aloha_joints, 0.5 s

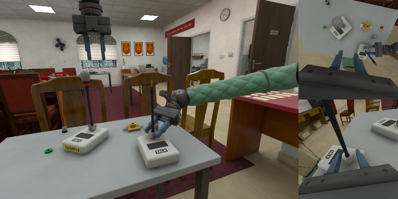R joints 89 32 -102 101 -27 50 -85, 672 104 67, -45 78 -43, 87 50 0, 46. L joints 128 49 -112 102 115 -93 49, 741 277 344, 0 0 -100, 0 -100 0, 34. Torso joints 499. Camera 205 247 316, 93 -27 -25, -28 -96 -3
[2.242, 0.860, -1.948, 1.785, 2.004, -1.624, 0.858, 0.31, 1.545, 0.565, -1.773, 1.757, -0.470, 0.869, -1.482, 0.42, 0.499]

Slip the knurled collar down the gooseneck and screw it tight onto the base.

[2.243, 0.859, -1.948, 1.789, 2.003, -1.622, 0.862, 0.31, 1.526, 0.449, -1.743, 1.585, -0.450, 1.279, -1.657, 0.19, 0.501]
